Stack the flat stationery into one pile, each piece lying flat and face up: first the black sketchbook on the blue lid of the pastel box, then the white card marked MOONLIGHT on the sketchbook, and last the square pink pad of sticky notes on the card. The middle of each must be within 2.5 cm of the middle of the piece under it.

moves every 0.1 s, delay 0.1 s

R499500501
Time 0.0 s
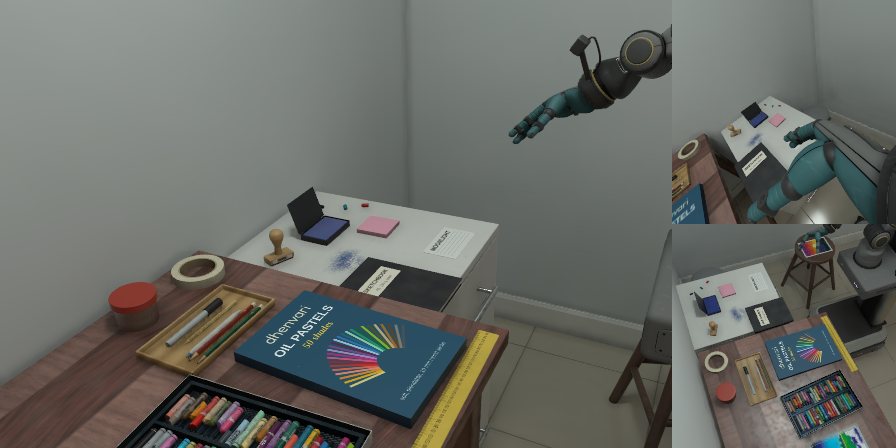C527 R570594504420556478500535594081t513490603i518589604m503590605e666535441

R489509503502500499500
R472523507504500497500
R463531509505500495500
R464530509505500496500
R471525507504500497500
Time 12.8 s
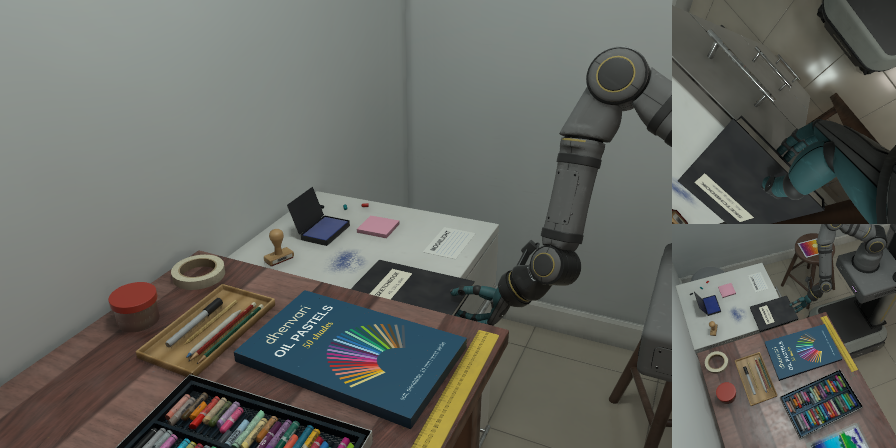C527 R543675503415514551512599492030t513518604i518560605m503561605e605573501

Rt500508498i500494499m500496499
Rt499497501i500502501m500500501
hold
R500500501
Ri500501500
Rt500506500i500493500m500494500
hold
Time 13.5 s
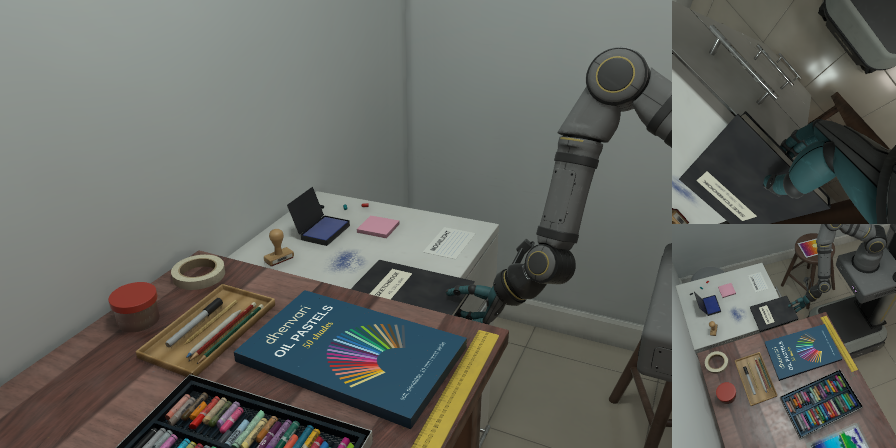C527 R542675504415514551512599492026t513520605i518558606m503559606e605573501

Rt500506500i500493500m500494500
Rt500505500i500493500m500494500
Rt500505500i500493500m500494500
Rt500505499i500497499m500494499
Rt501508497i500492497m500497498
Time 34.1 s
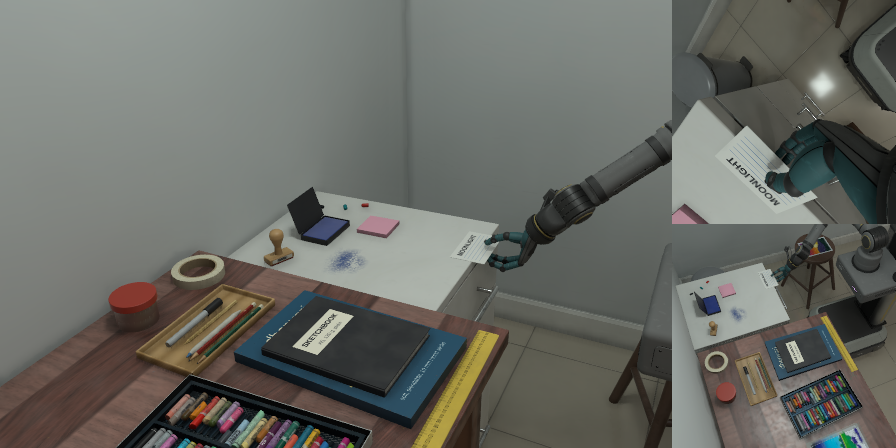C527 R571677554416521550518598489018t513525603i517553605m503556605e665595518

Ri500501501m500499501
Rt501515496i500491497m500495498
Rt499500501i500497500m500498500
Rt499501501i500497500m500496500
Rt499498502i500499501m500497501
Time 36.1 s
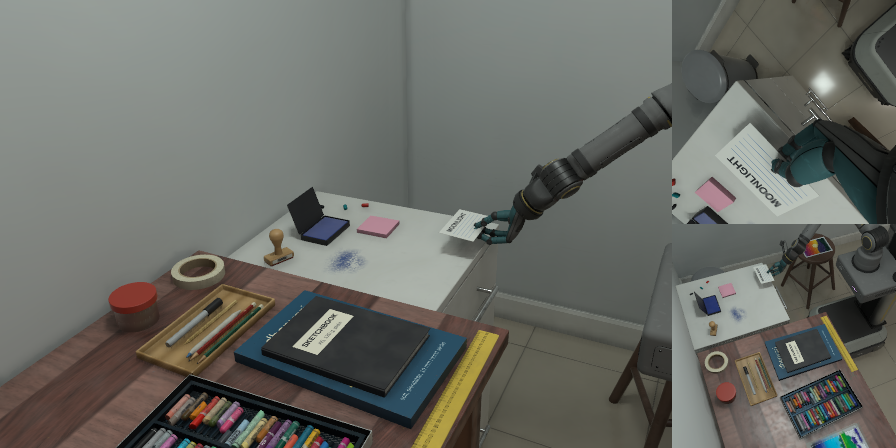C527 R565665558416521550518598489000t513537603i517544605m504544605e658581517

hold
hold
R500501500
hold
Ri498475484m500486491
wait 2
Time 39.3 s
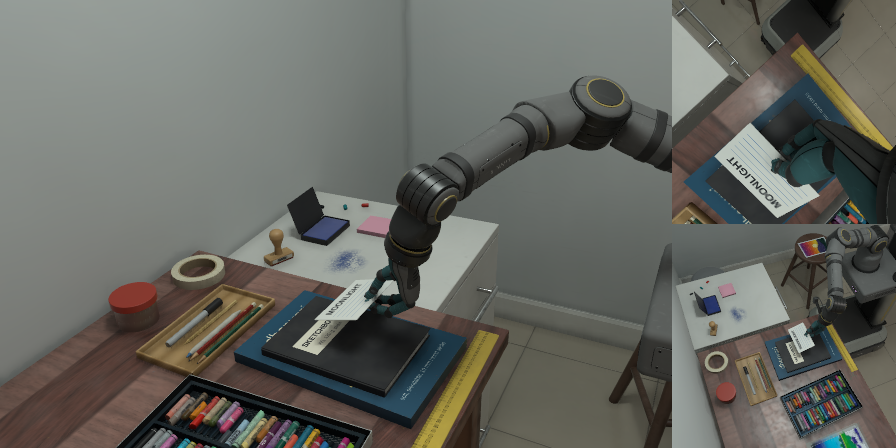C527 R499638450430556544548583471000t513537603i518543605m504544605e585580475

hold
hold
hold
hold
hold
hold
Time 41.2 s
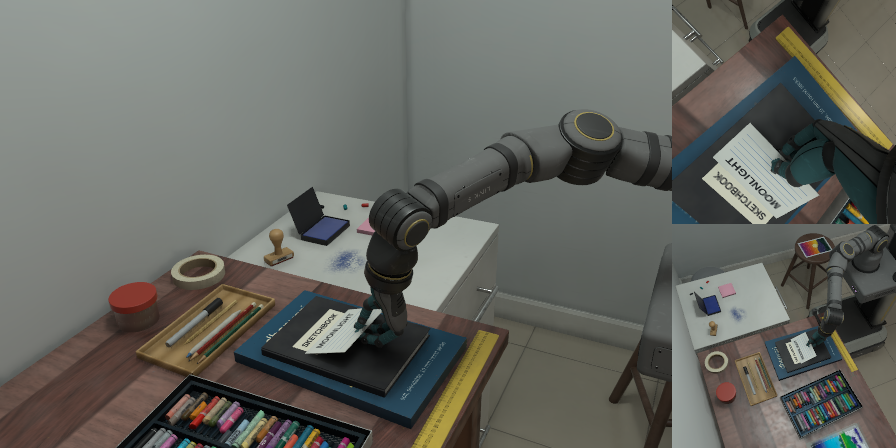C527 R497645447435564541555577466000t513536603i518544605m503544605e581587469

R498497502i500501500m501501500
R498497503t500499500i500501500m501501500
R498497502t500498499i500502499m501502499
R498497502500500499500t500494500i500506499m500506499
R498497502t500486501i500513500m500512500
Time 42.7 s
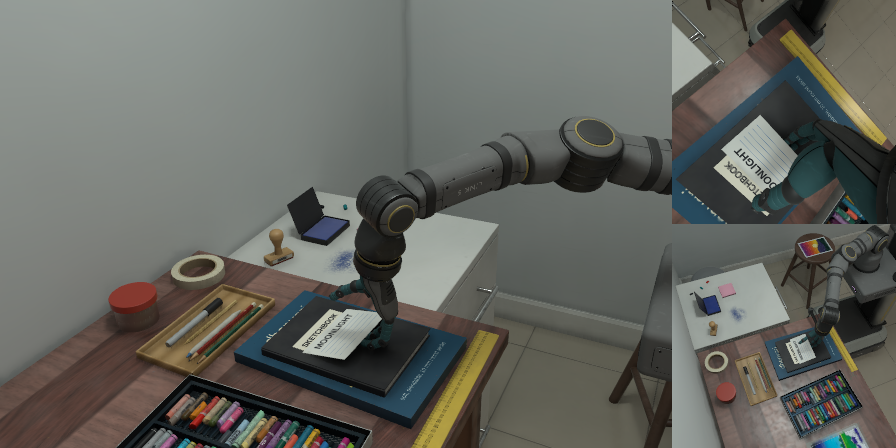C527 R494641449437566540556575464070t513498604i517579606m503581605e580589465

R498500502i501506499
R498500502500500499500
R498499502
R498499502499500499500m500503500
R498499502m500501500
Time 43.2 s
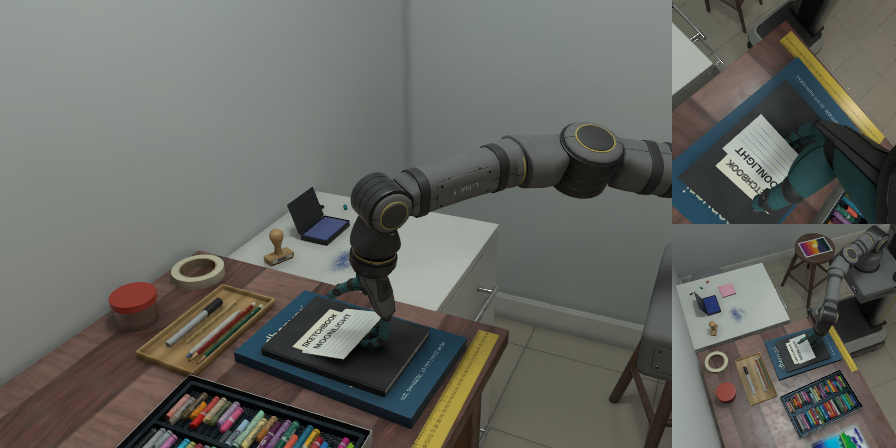C527 R493641450438568539558573464074t513498604i518583605m504584605e580590463

R498499503m500500501
R497499503500500499500m500499501
R497499503i500500499m500497501
Ri500499500m500496500
R499499501499500500500i500498500
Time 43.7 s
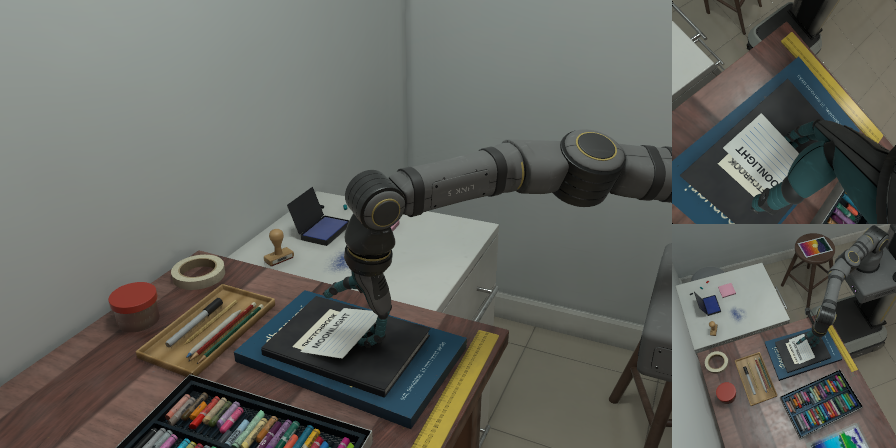C527 R492641450439569539559572463073t513498605i518584604m504582606e579592459

R503499498i500497501
R507499496
R512499494500500500500
R515496492
R517487491
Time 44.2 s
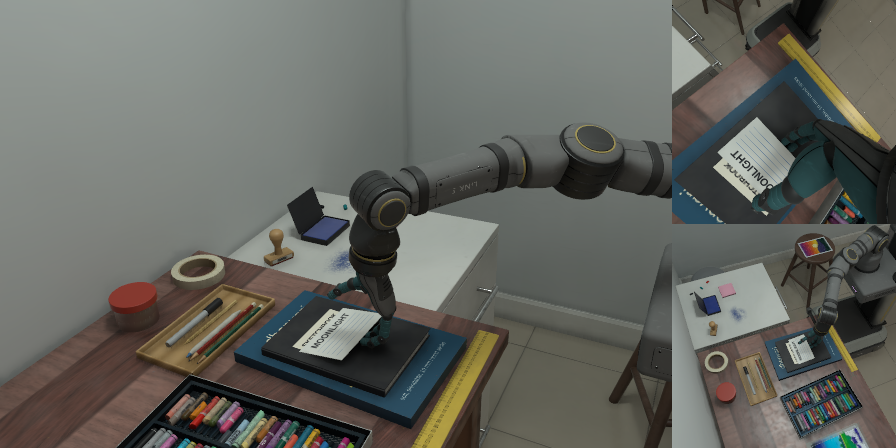C527 R495641448439569538559572463071t513498605i518581605m504581605e580589464

R517477491
R512479494
R506488497
hold
hold
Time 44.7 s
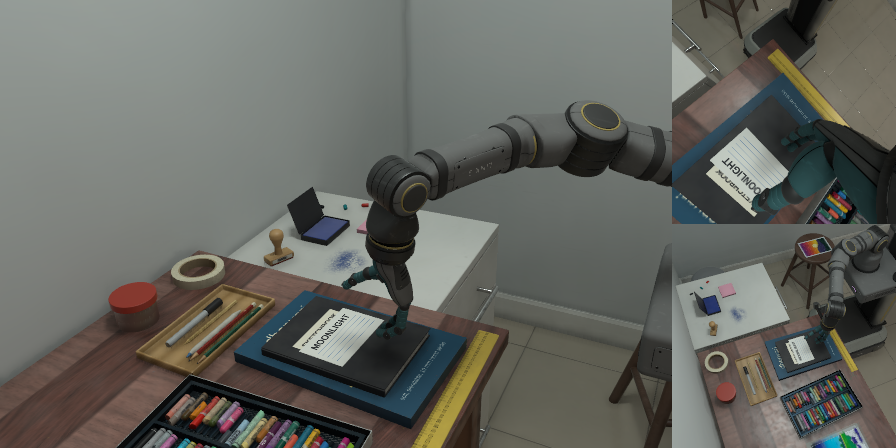C527 R499634445439570538559572463071t513498605i518581605m504581605e582584468

R501499501
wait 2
R503500524505494497500t500497500i500503500m500503500
R506500546511489495500t500492499i500507499m500508500
R508500565515485493500i500508499m500508500
R509500568515484492500
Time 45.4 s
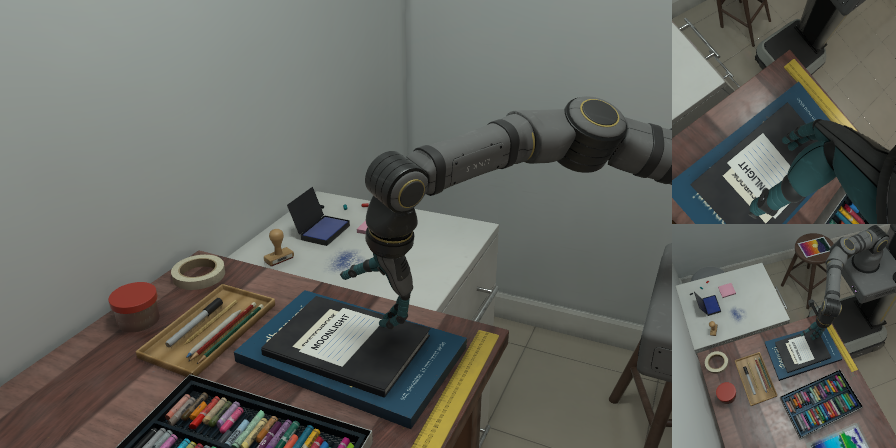C527 R501634458438568539565572477081t513491604i518587605m504587605e583582473

R510501568515483492500
R510501568516483492500m500501500
R510501568516483492500e513497526
R509501567516484492500
R509502567516484492500
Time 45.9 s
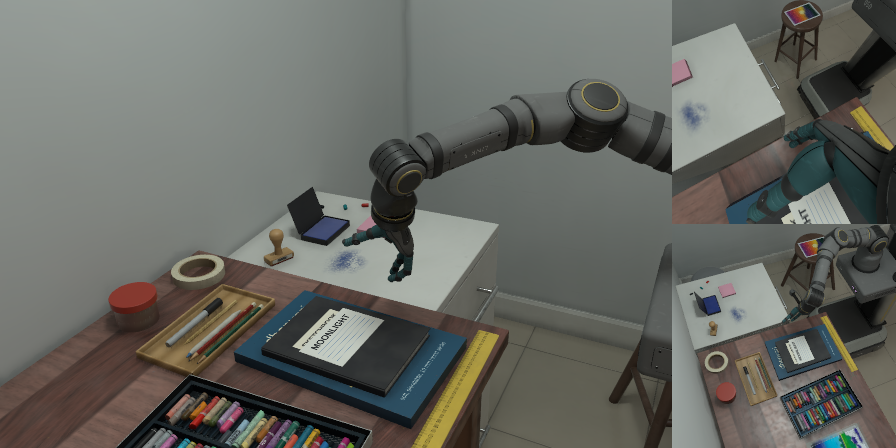C527 R504635487436567538575565511081t513490603i518590604m504589605e589580484

R509502567516484493500
R510503568516484492500
R509504568515484492500
R509505568516484492500
R510506568516483493500
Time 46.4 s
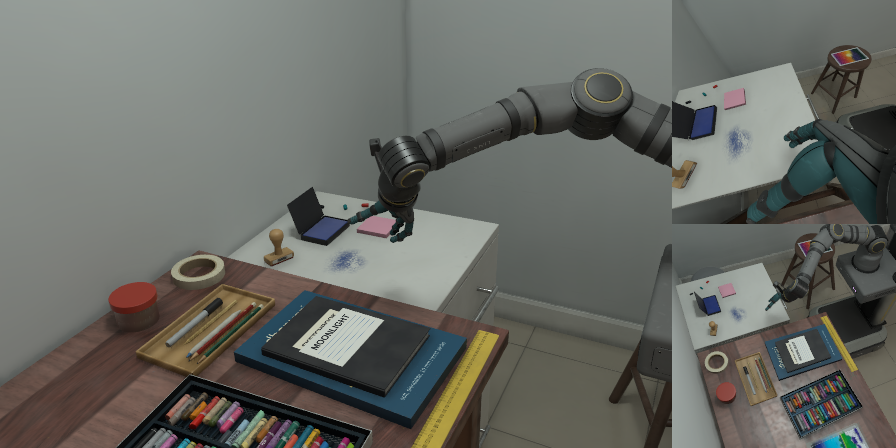C527 R507637516435565538575550544081t513490603i518590604m504589605e595579493

R510506567516483493500
R510506568515483493500
R509508567516484492500
R509509568516484492500
R509509567516484493500
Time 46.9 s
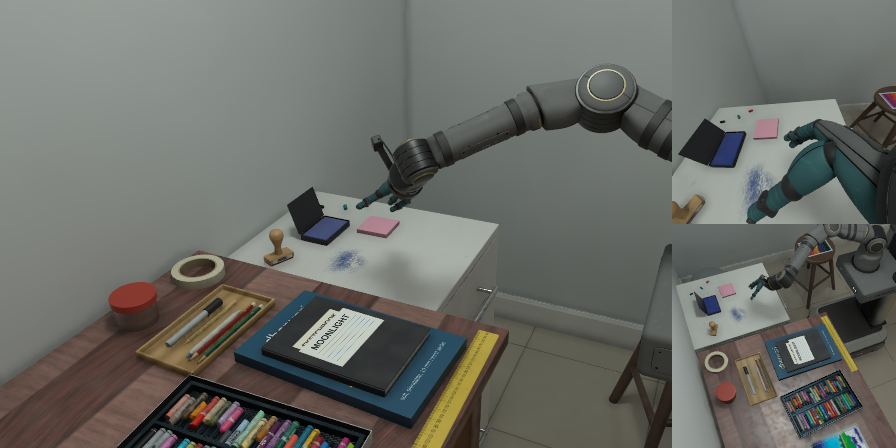C527 R511640546433564537565528571081t513490603i518590604m504589605e600580500

R509509567515483493500
R510509568515483493500e510518517
R509510568516483493500e507524516
R509510568516483493500
R509510564515484494500
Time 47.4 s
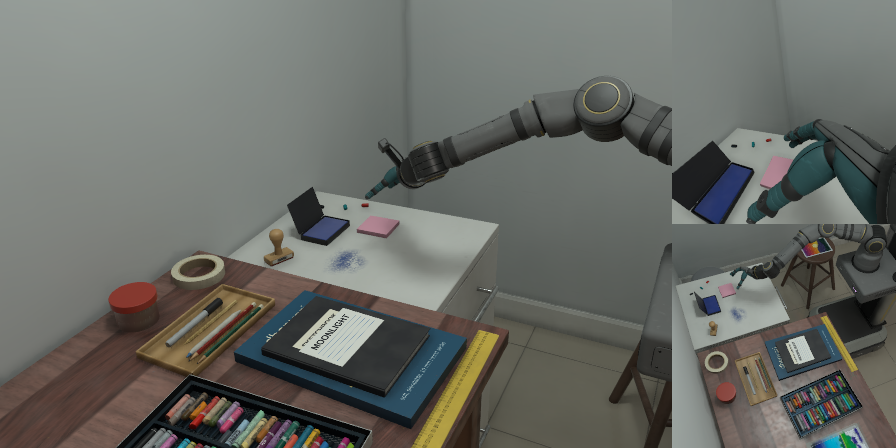C527 R514644575431564534546502589081t513490603i518590604m504589605e604589507

R507506544511489496500
R504503522
hold
hold
hold
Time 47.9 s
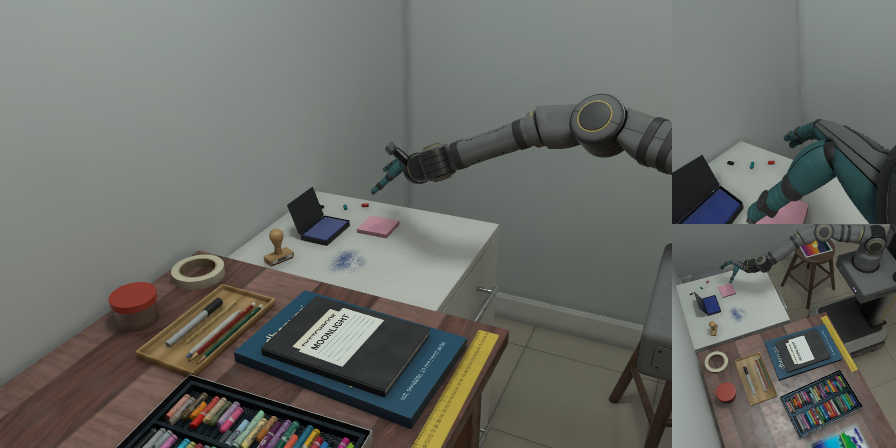C527 R516646586430563533537492593081t513490603i518590604m504589605e604594509

hold
hold
R499500500
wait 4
R500504500e500505500
R500512500e500513500
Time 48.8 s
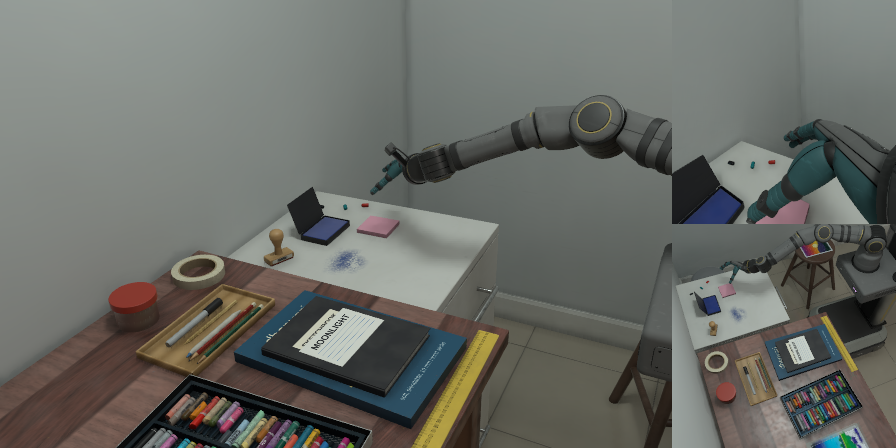C527 R515646586430563533537492593081t513490603i518590604m504589605e604595508

R500522500e500522500
R500529500e499528500
R500530500e499529500
R500527500e499527500
R500524500e500525500
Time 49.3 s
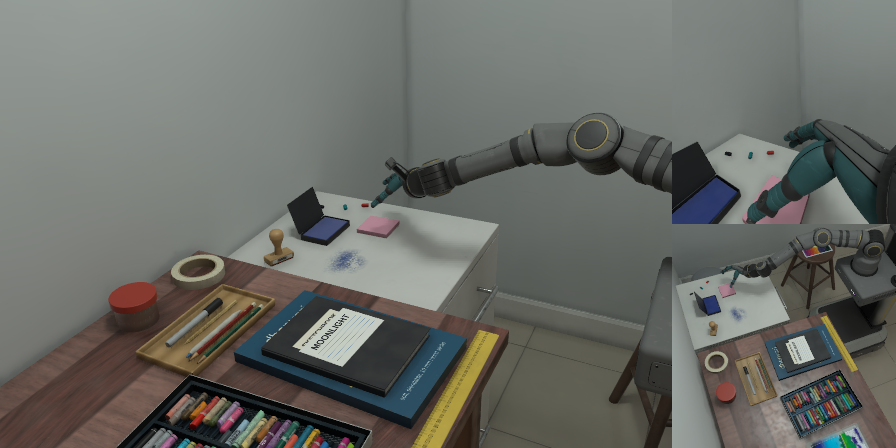C527 R515657586430563533537492593081t513490603i518590604m504589605e604606508

R500522500e500524500
R500518500e501521500
R501510500
hold
hold
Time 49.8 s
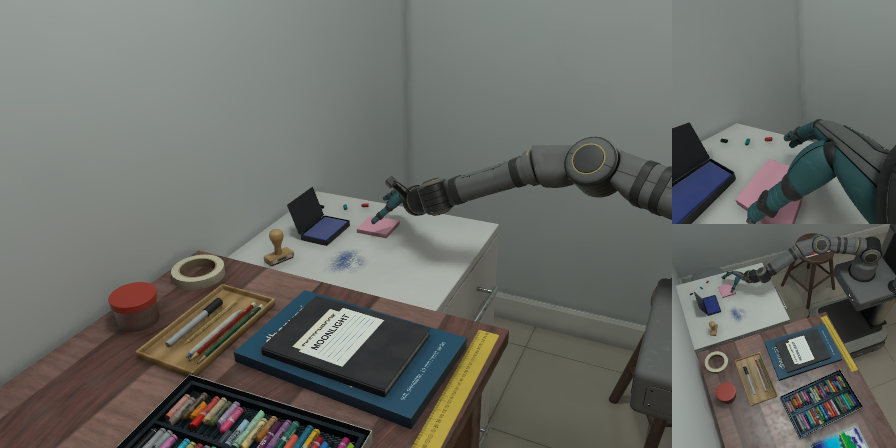C527 R515665586430563533537492593081t513490603i518590604m504589605e604613508

hold
hold
hold
R495512502502505503500
R491523504503509506500
R491529503503509505500
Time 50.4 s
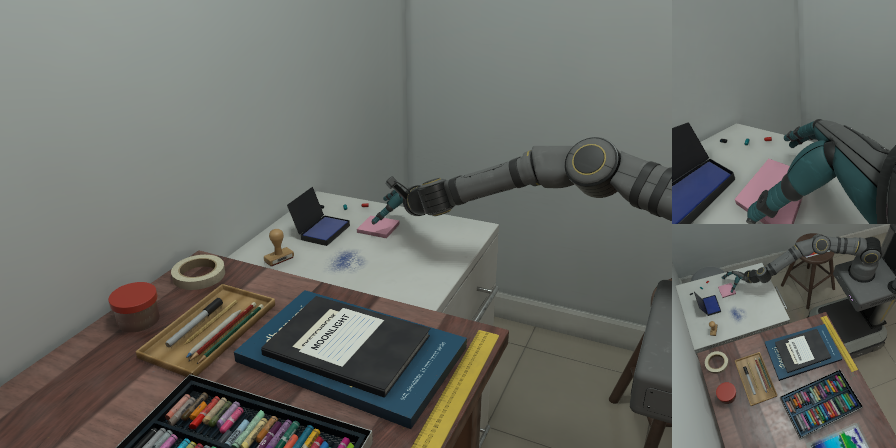C527 R515666587430561536540492591081t513490603i518590604m504589605e601618507

R495524501502505503500
R499514500
R500507500
hold
hold
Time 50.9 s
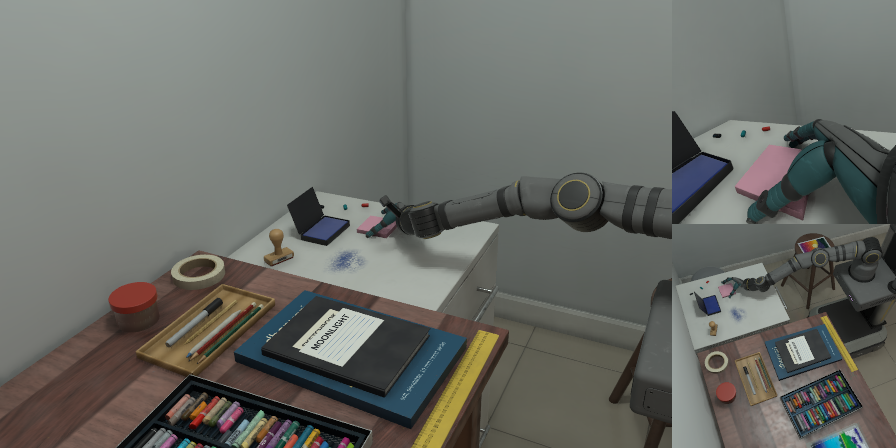C527 R513674588430558541545492589081t513490603i518590604m504589605e597627503

hold
Rt500504501i500495501m499495500
hold
Rt499505501i500494501
Rt499507500i500494500m499495500
Rt499506500m499495500
Rm499495500
Rt499507501i500496501
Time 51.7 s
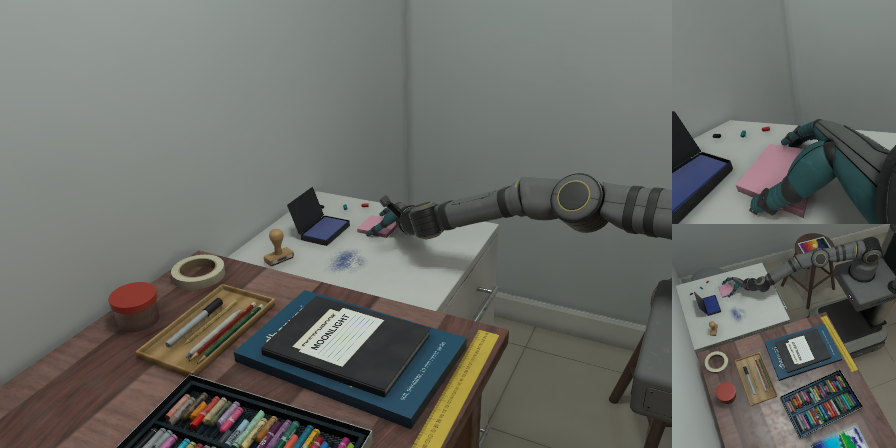C527 R513674588430558541545492589072t514498604i518579605m504585605e597627503

Rt500514501i499491501m499494501
R501496499t500514501
R501488499t499511501m499493501
R503476499t499508500i500499499m500493500
R506463497t499504500i500502500m501493500
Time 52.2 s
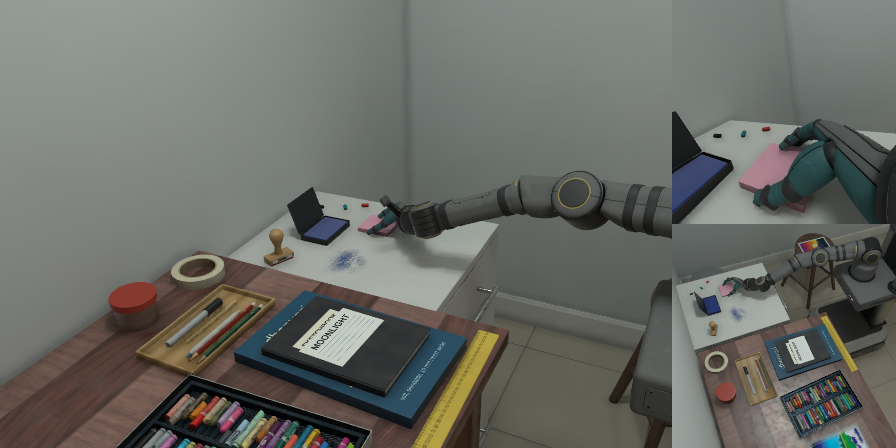C527 R513672587430558541545491589064t514502605i517571606m503586605e598623504

R507464496t499502500i500503500m501494500
R506476497t499501500i500504500m501495500
hold
Rt500501500i500503500
Rm500497501
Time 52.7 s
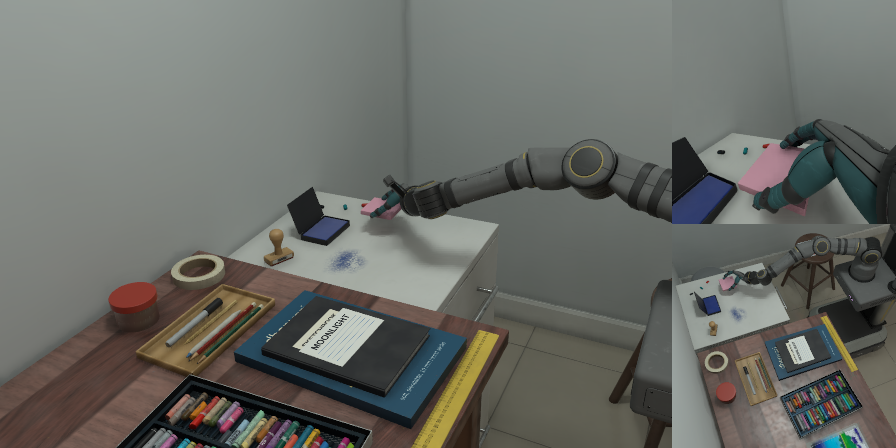C527 R515662586430558541545492589068t513500605i517575606m504585605e602613507

hold
R498495490500496500500t500506501i500498500m500496501
R494486472500490500500t500510501i500495500m500494500
R492477455500484500500t500513501i500493500m500493500
R490473446500481500500m500492500
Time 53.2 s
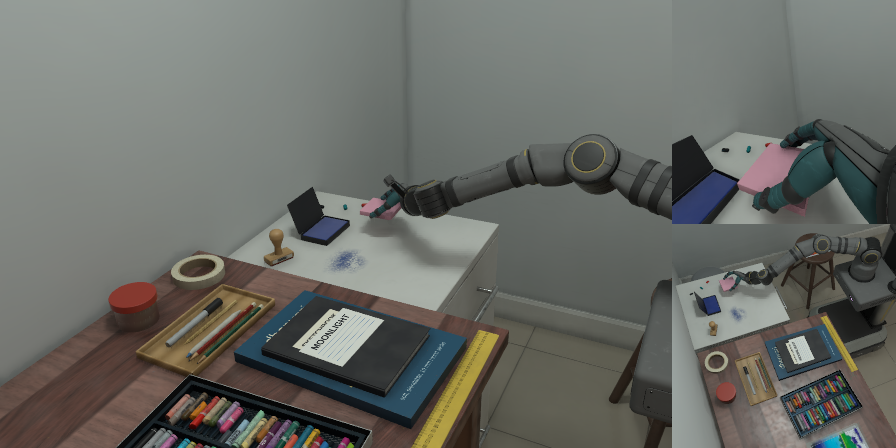C527 R514659581427558537540492591066t513501605i517573606m503585605e605605507

R490473444500479500500t500509500i500498500m500493500e523457497
R489473443500479500500t500505500i500502500m501494500e521463495
R489474443500479500500t499503500i500504500e520468494
R489474443499479500500t499502500i500504500m501495501
R488475443499479500500t499501500i500504500
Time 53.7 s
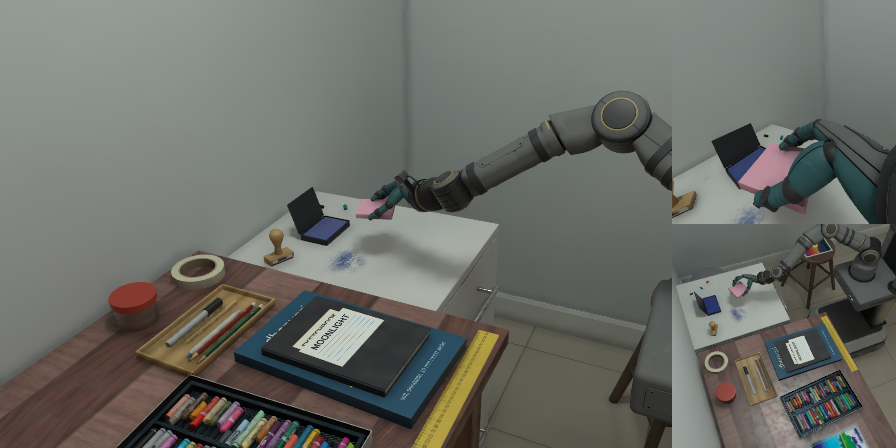C527 R509648556419557514511491599066t513501605i517573606m504585605e614589505

R488477443499479500500
R487480441500478500500t500502500m500496500
R488483441500478500500t501506501i500498500m500495500
R488486441500478500500t501510501i500496500m500494500
R487489441499479500500e506493497
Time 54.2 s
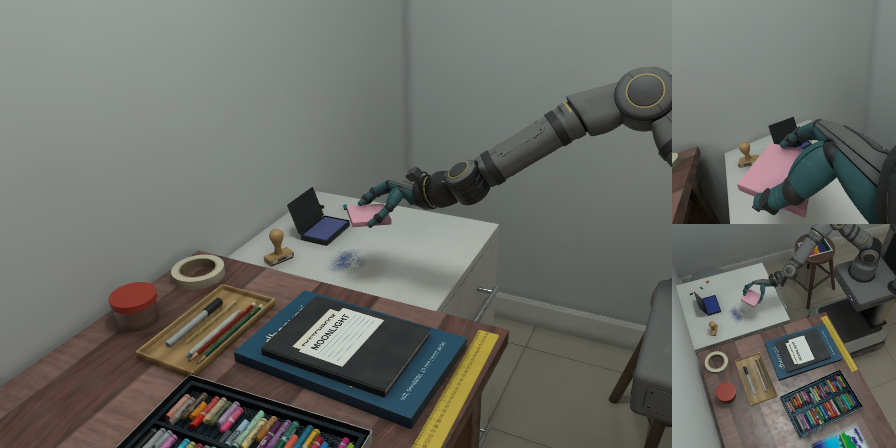C527 R504639529419558488479491597067t513500605i517574606m504584605e618580501

R487492440499478500500t500508500i500499500m500495500
R487495440500478500500t499505500i500501500
R487497439500478500500t499503500i500503500m500495500
R486499439500478500500t499502500
R486499439499478500500t500501500i500503499m501496500
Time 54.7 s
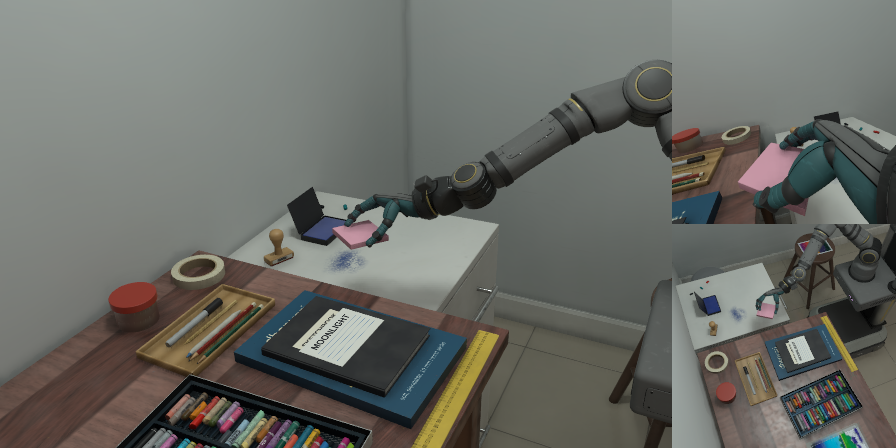C527 R499636502427558463450492586067t513500604i517574606m503585605e618580500

R486499439499478500500
R486499439500478500500
R486500439500478500500t500502500i500501500
R486501440500480501500
R487504442499482500500
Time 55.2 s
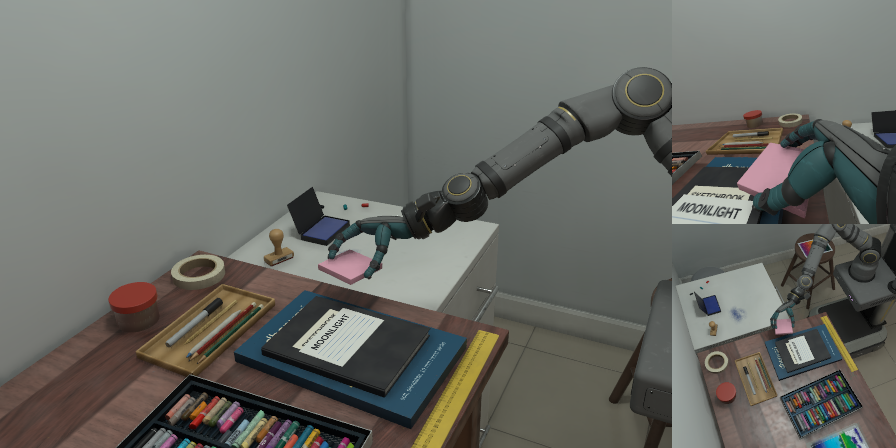C527 R494636474444558441424492565069t513499604i517576605m504584605e611583499

R488507446499486500500
R490512451500491500500
R493512462500495500500m500498500
R496508478i500501500
hold
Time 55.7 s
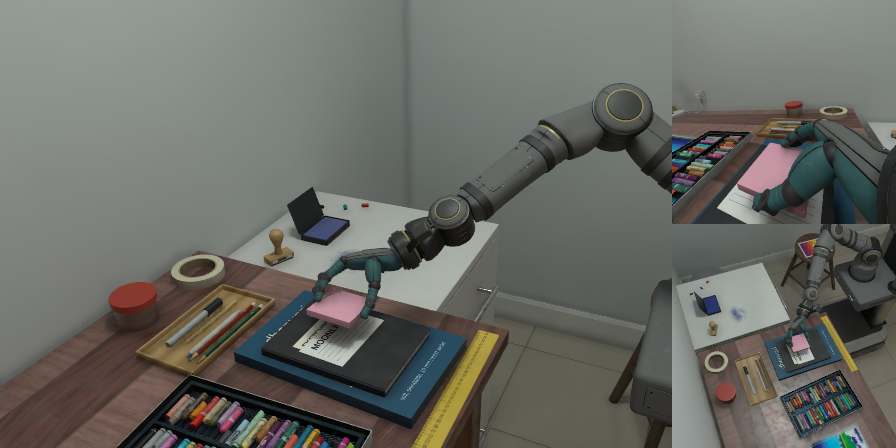C527 R490641453454558432415492551069t513499604i517577605m504584605e603587495

hold
Rt500502501
hold
hold
Rt501503500i500499500
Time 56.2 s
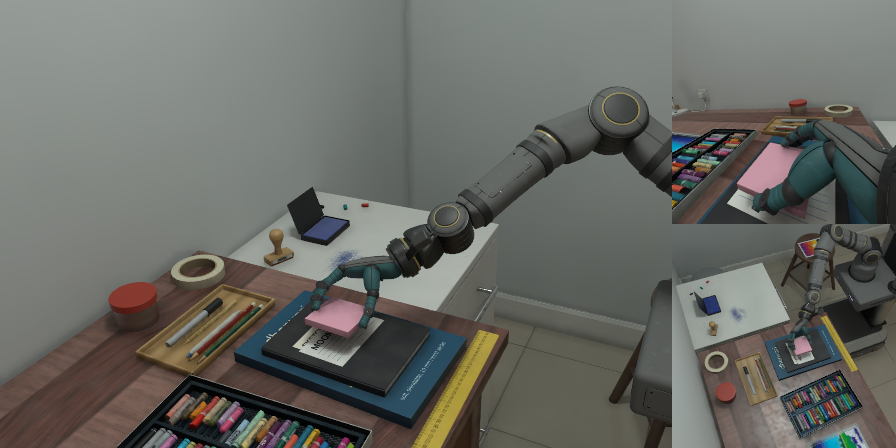C527 R490641452454558432414492551070t513498604i517577605m504584605e602588495

R501499501t501507501i500497501m499496501
Rt501510501i500495501m499495501
Rt500507500i500497500
Rt500507500i500497500m501493500
Rt500509500i500497500m501492500
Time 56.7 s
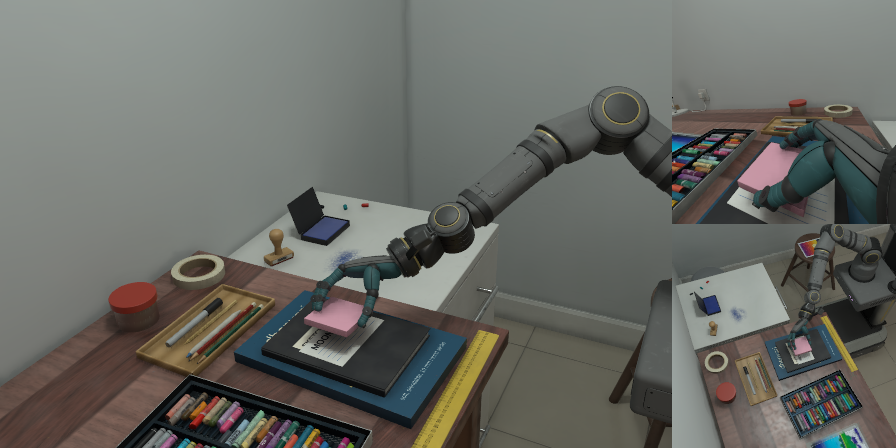C527 R490641452454558432414492551066t514501605i517573606m503585605e602587495

Rt499506500i500499500m501494500
R500500500t499503501i500502500m501495501
R501508500t499502500i500504499m501496500
R502516500500500501500t499502500
R502520500t500502500
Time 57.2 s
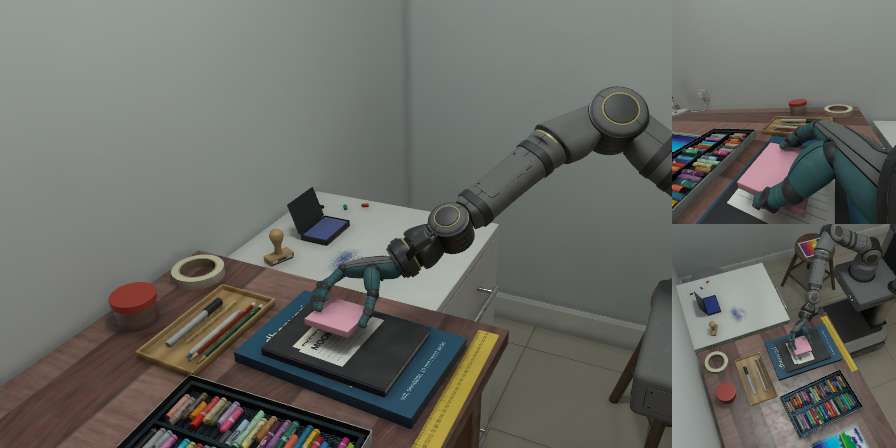C527 R490643452454558432414492551068t513499604i517575605m504584605e602589496

R502517500i500502500
R501510501t500502500
hold
Rm500498500
hold
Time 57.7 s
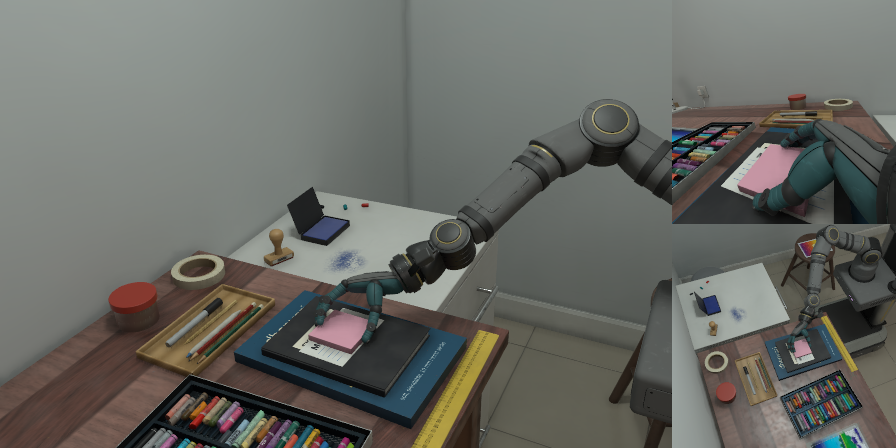C527 R490648452454557432415492551069t513499604i518577605m504584605e601594499

hold
Rt500501500m500499500
Rt500499500m500499500
Ri500501500m500501500
Rt500498500i500502500m500502500
Rt500498500i500503500m500503500
Rt500497500i500504500m500503500
Rt500493499i500510499m500504500
R500500500t500495499
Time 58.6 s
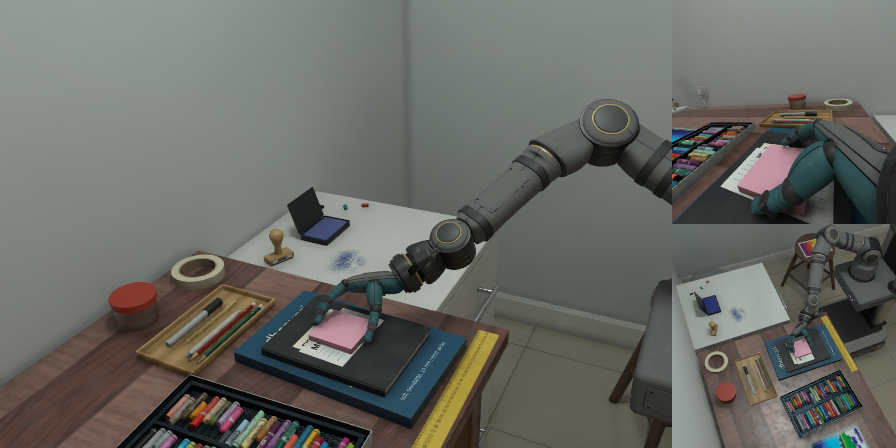C527 R490648452454557432415492551080t513493604i518583605m504588605e601594499

Rt500497500
Ri500501500m500499500
hold
hold
hold
hold
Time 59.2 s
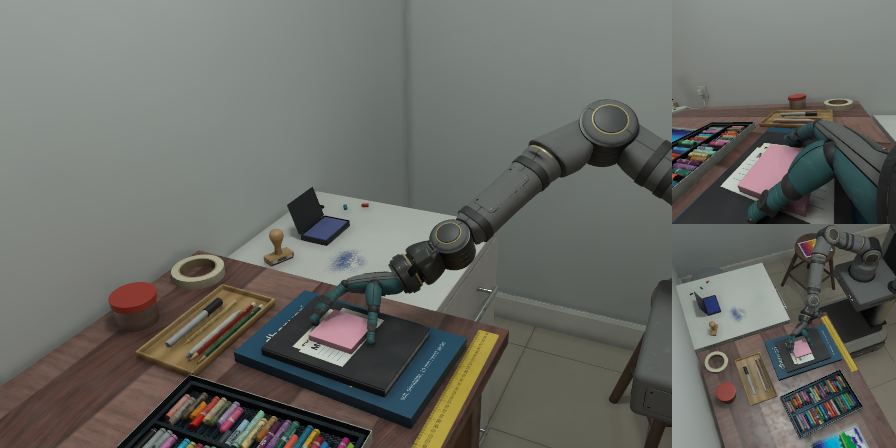C527 R490648452454557432415492551081t513490604i518588604m504589605e601594499

R502493501
R505483502
R513472502
R522466502
R532463501
R540463501
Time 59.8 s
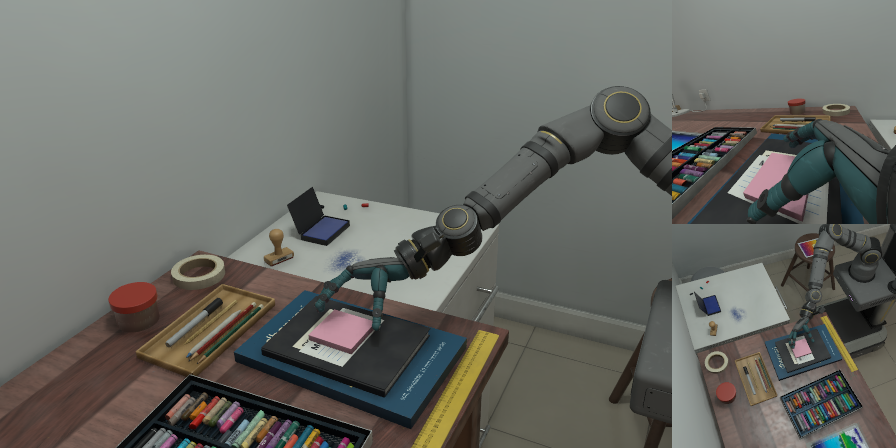C527 R495639452453557432415491551081t513490604i518588605m504589605e609584498

R545463500
R546463500
R538470500
R523482500
hold
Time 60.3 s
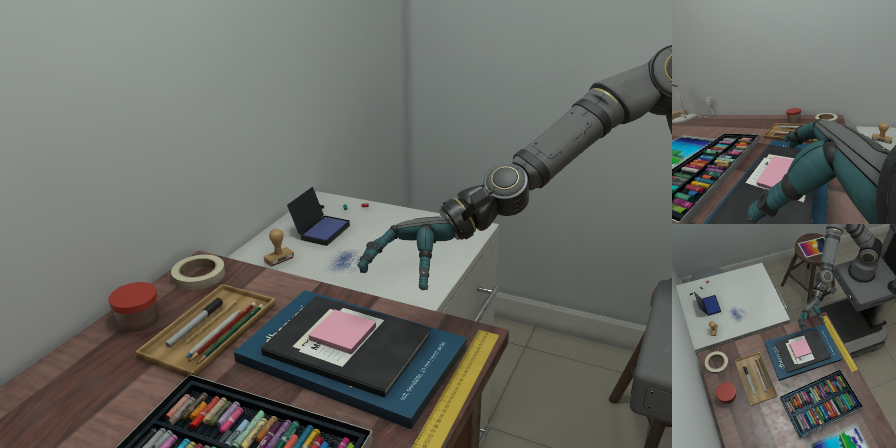C527 R513624453453557433415491552081t513490604i518588605m504589605e627571495

hold
R500500501500499500500
hold
hold
hold
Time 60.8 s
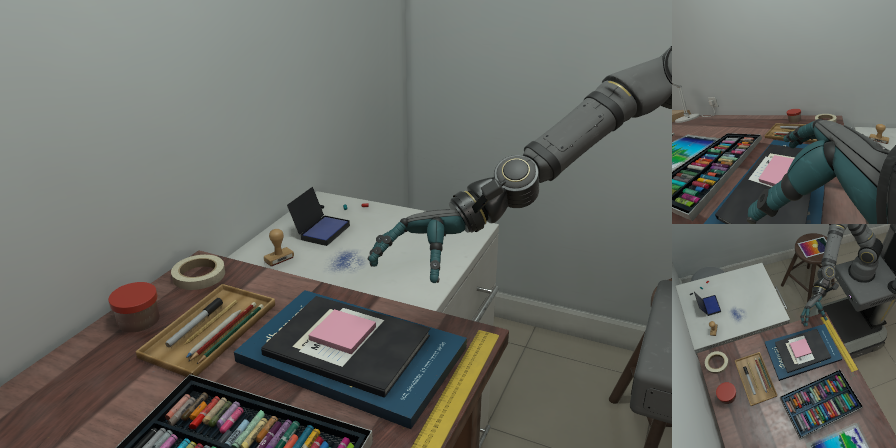C527 R514623452454557432414491551081t513490604i518588605m504589605e627571495

hold
hold
hold
hold
hold
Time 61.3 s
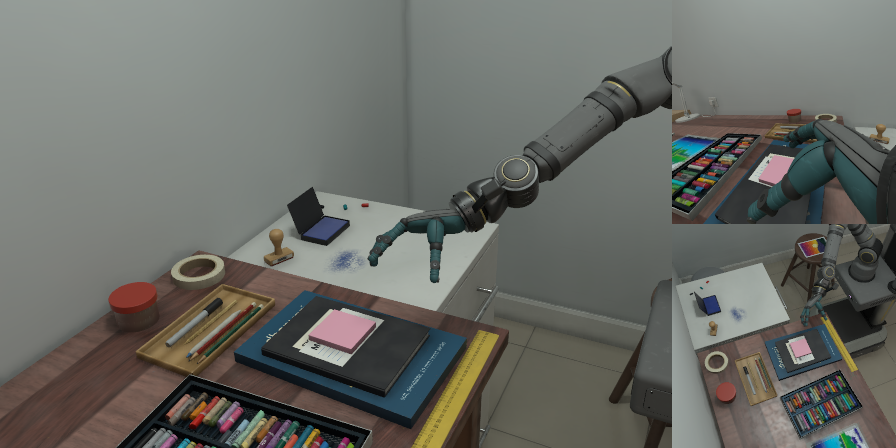C527 R514623452454557432414491551081t513490604i518588605m504589605e627571495

hold
hold
hold
hold
hold
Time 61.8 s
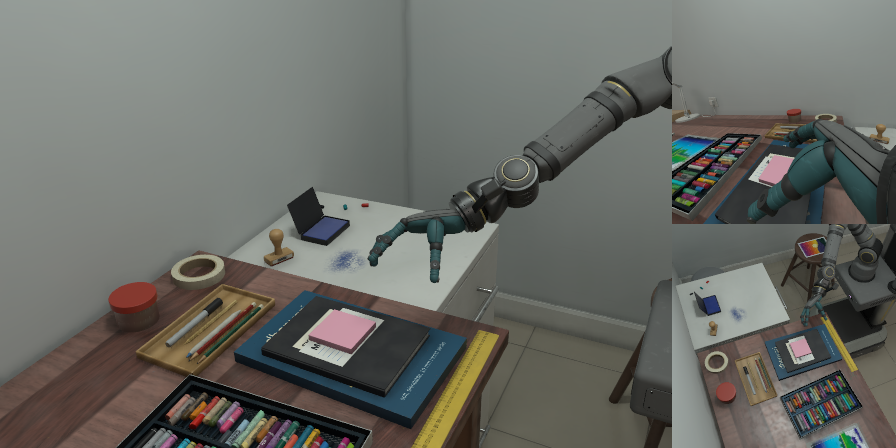C527 R514623452454557432414491551081t513490604i518588605m504589605e627571495

done
